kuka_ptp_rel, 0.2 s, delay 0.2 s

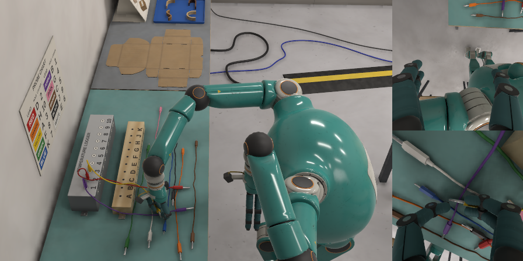R joints 120 21 -100 67 -68 67 -64, 519 82 15, -5 6 -100, 63 -78 -8, 23, tips 0 -21 129, 12 19 131, -12 19 131. L joints 115 106 -32 132 -33 116 -17, 224 291 350, 0 0 -100, 0 -100 0, 126, tips 0 75 145, 12 -74 147, -12 -74 147. Torso joints 413. Base. Camera 349 1159 1449, 3 -73 -69, -100 -4 0

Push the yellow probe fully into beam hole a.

R: PTP_REL {A1 1.74, A2 0.64, A3 -0.48, A4 1.15, A5 0.64, A6 0.20, A7 8.40}
R: GRIP(22.9)
